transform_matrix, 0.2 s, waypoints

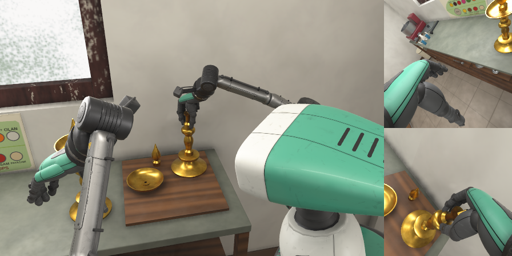R 528 -464 985, -1 0 -100, 81 -59 -1, 22, tips 14 29 124, 24 65 125, 6 67 125, -10 41 58, -21 40 52. L 520 133 1138, 0 0 -100, -100 0 0, 96, tips 15 12 123, 21 -106 124, 4 -106 125, -13 -107 122, -28 -104 102. Base. Camera 143 514 1568, 31 -81 -50, -94 -35 -1
right matrix: 0.590 0.807 -0.010 0.528 0.807 -0.590 0.003 -0.464 -0.004 -0.010 -1.000 0.985; gripper: 0.022; thumb: 0.014 0.029 0.124; index: 0.024 0.065 0.125; middle: 0.006 0.067 0.125; ring: -0.010 0.041 0.058; little: -0.021 0.040 0.052
left matrix: -0.001 -1.000 -0.001 0.520 -1.000 0.001 0.004 0.133 -0.004 0.001 -1.000 1.138; gripper: 0.096; thumb: 0.015 0.012 0.123; index: 0.021 -0.106 0.124; middle: 0.004 -0.106 0.125; ring: -0.013 -0.107 0.122; little: -0.028 -0.104 0.102
base: 0.000 0.000 0.000

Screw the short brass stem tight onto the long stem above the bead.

right matrix: 0.677 0.735 -0.010 0.530 0.736 -0.677 0.004 -0.464 -0.004 -0.010 -1.000 0.986; gripper: 0.008; thumb: 0.019 0.061 0.111; index: 0.022 0.051 0.120; middle: 0.006 0.050 0.118; little: -0.021 0.041 0.051
left matrix: -0.001 -1.000 -0.001 0.520 -1.000 0.001 0.003 0.133 -0.003 0.001 -1.000 1.137
